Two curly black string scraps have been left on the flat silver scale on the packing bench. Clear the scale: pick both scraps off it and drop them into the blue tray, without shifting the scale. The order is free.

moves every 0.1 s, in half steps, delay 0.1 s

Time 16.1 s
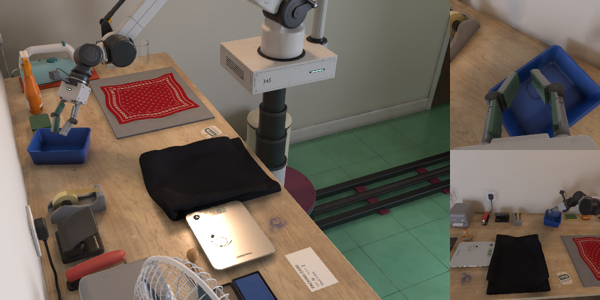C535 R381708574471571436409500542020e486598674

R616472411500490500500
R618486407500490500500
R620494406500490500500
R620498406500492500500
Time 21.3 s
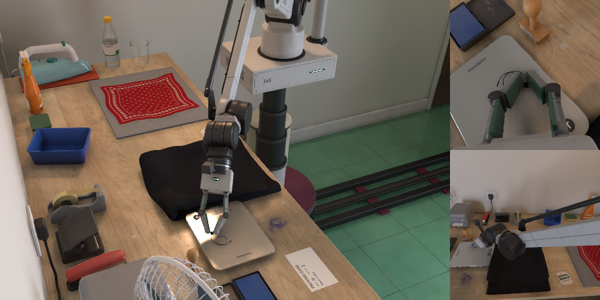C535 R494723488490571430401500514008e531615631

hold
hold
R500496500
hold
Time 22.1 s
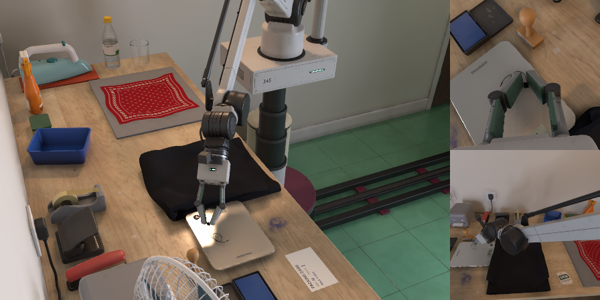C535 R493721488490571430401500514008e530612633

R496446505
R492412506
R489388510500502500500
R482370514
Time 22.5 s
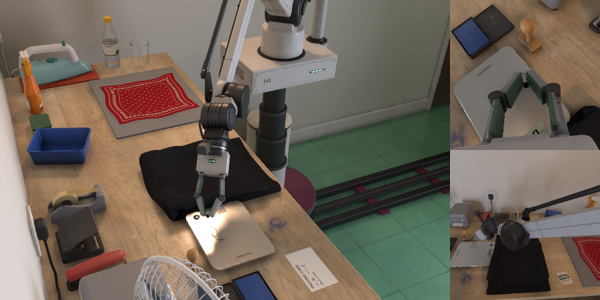C535 R492708489490571430401500514008e531606636

R475360522498504501500
R458360536498506501500
R442370548498508501500
R421388566500512500500
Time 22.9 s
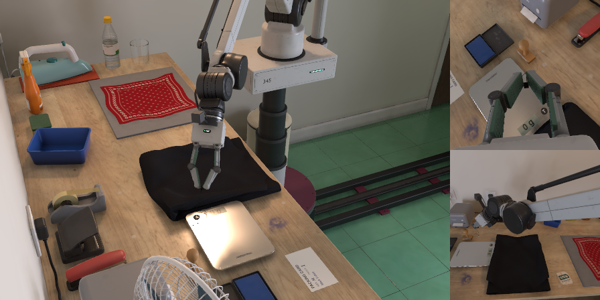C535 R487689494488571430401500517008e531594645

R407410577500514500500
R393434589500516500500
R387454595500518500500
R381474600500518500500
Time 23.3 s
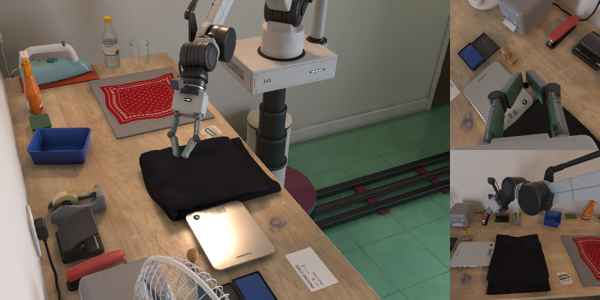C535 R469676508482571432403500525008e528584655

R379486601500518500500
R379494601500518500500
R377498602500520500500
R377500602500520500500
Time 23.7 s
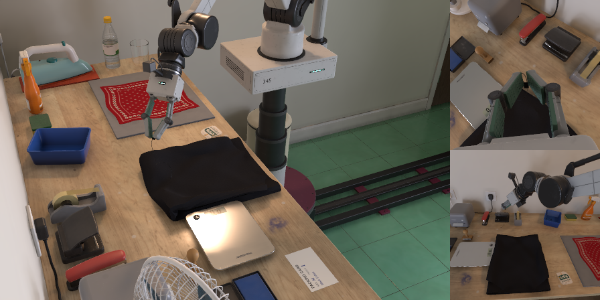C535 R450675523476571434406500535008e524580663

R377500602500520500500
R377500602501520502500
R377500602501520502500
R378500604501520502500
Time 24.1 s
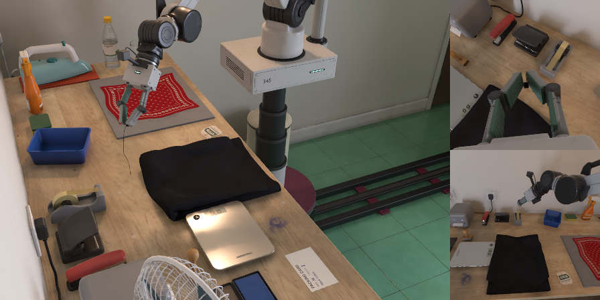C535 R434675537470571436410500543008e518578669

R378500604500522500500
R378500604500522500500
R378500604500522500500
R377500602500520500500
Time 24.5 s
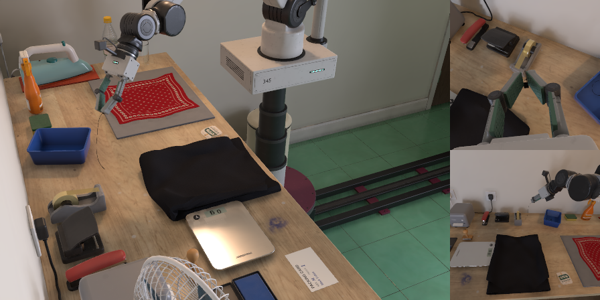C535 R415675553463571440415500553008e513577675

R378500604500520500500
R377500602500520500500
R379500601501520502500
R384500598501520502500
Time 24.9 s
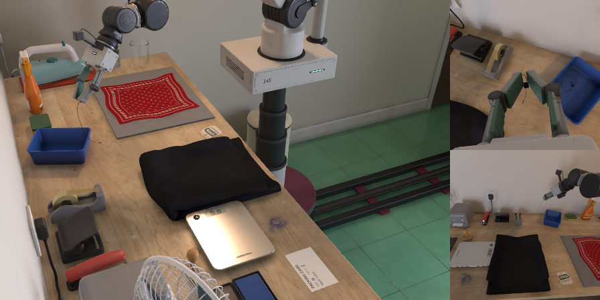C535 R394675570456570444422500562008e507578680

R394500591501518502500
R408500579500516500500
R422500567500514500500
R440500549
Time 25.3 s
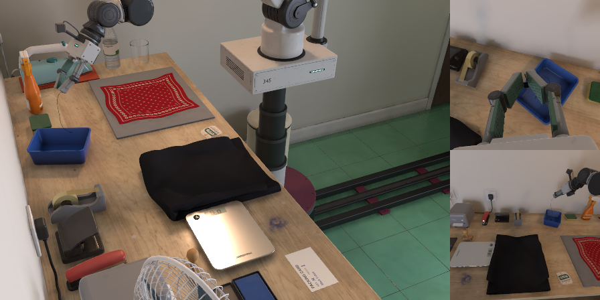C535 R381675581452570448427501568008e502579683

R458500536500508500500
R474500520
R488500511
hold
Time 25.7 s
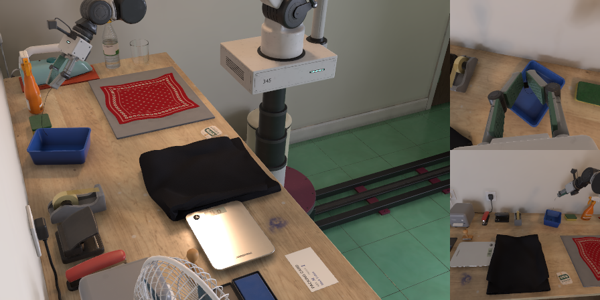C535 R375675586451571449429501570008e500580684

hold
R500500500501500502500
hold
hold
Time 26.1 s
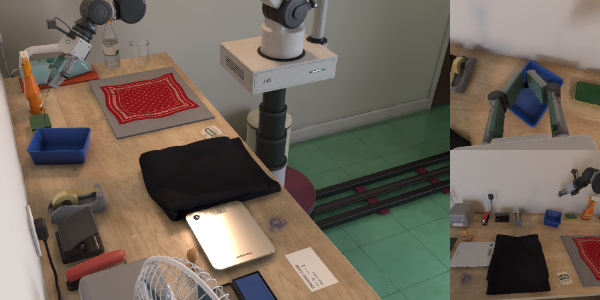C535 R375675586450570449429500570008e500580684

hold
hold
R500518500
R500536500
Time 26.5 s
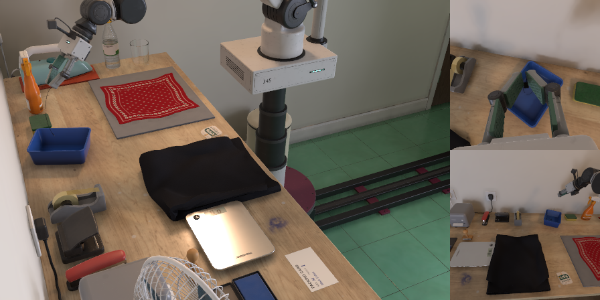C535 R375676586450570450429500570008e500580684

R500560500
R500578500
R500598500
R500612500
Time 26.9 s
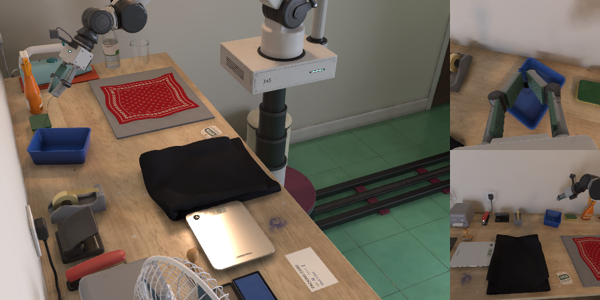C535 R375686586450570449429500570008e496584682

R500622500
R500624500
R500622500
R500618500
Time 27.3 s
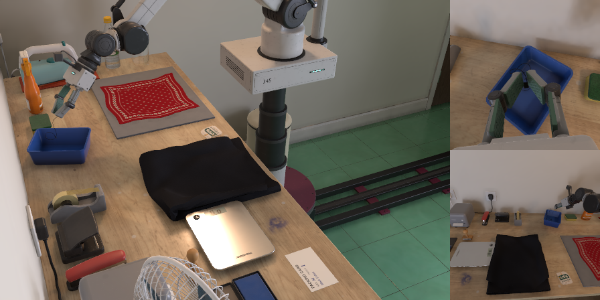C535 R375704586450570449429500570008e490593677

R500606500
R500590500
R501572502
R501554502501500497512
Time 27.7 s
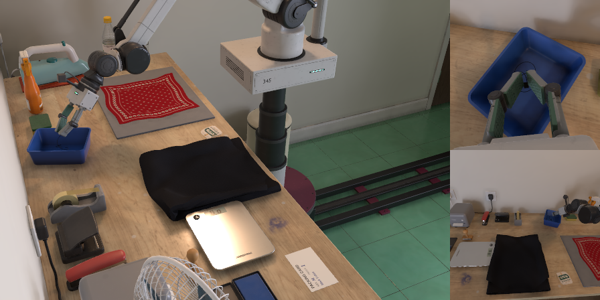C535 R375720586450570449429500570008e485601673

R501534502
hold
R500506500
hold
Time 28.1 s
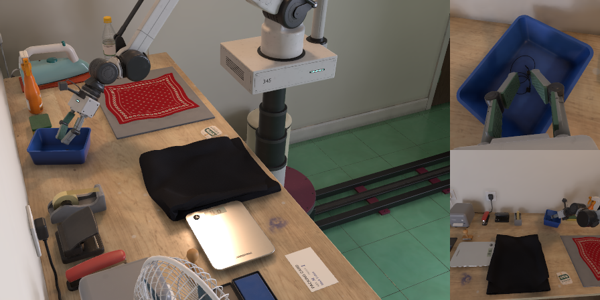C535 R375724586450571449429500570020e483604672

hold
hold
R500482500
R501462502
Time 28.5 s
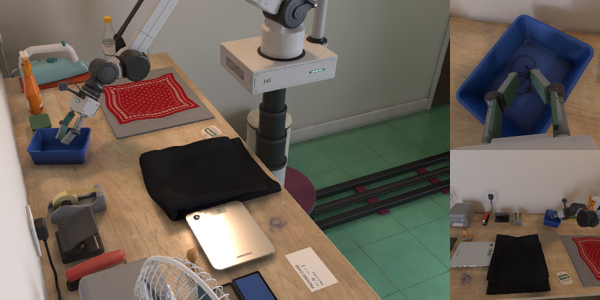C535 R375723586451571450429500570020e483603672

R505436504
R508418507500500500540
R514398513500500500540
R522386520501500502540
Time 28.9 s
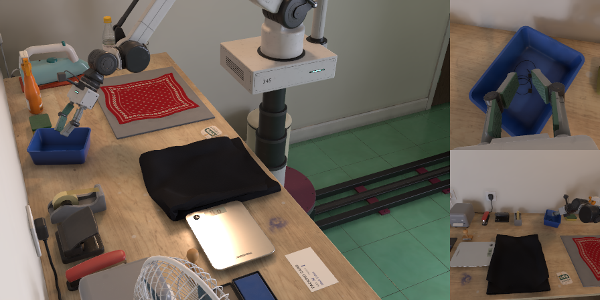C535 R376710587451571450429500570040e487596676

R529384530501500502540
R536390535500500500540
R538404539500500500540
R537420537498500501540
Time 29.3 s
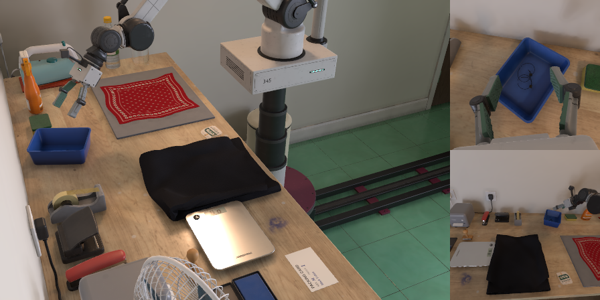C535 R382693592450571450429500570096e496584682

R532438531498500501537
R526456525
R517474516500500500500
hold
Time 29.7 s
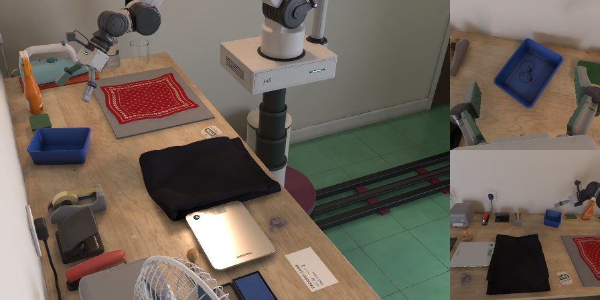C535 R385687596450571450429500570126e502577687

hold
hold
hold
hold
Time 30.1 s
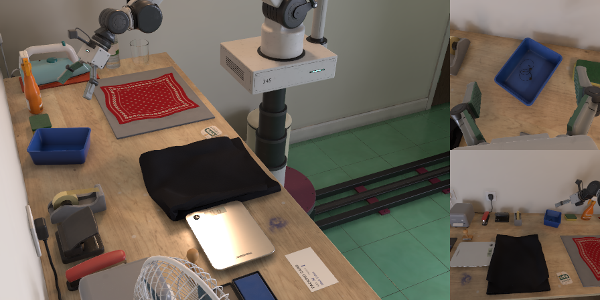C535 R386686596450571450429500570126e503576687

hold
hold
hold
hold
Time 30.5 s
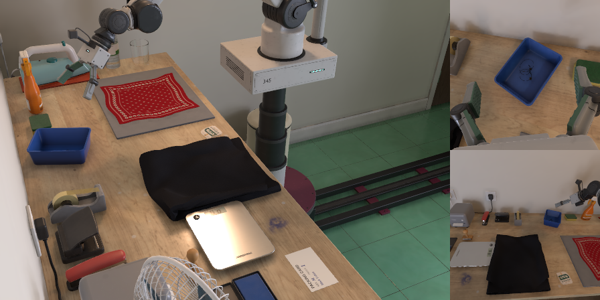C535 R386686596450571450429500570126e503576687

hold
hold
hold
hold
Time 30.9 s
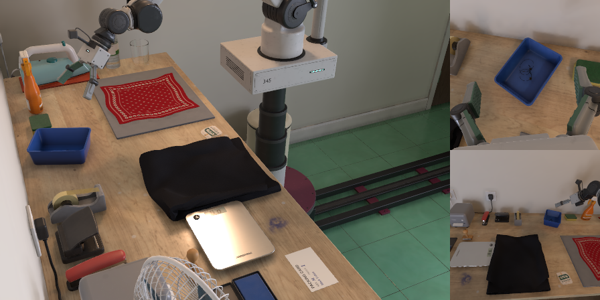C535 R386686596450571450429500570126e503576687

done
